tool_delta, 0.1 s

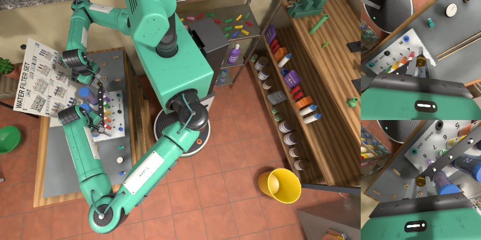R -463 776 471, 0 100 0, -37 0 -93, 25. L -415 775 205, 0 100 0, -56 0 -83, 24. Base. Camera 1836, -1 95 31, 100 1 0

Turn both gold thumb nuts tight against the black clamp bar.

R502500500500500534485 L501500500500500500486 B500500500
